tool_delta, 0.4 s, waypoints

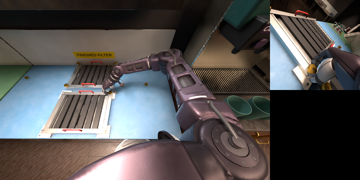R -174 527 338, 0 100 -1, -97 0 -26, 27, tips 13 19 105, 20 59 105, 5 59 105, -9 34 55, -18 33 49. Base. Head -20 56. Camera 573, 0 83 56, 100 0 0

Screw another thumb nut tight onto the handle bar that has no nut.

R499500500500500500480t500506500i500495500m500495500r500500500l501500501 B501500500 E501500
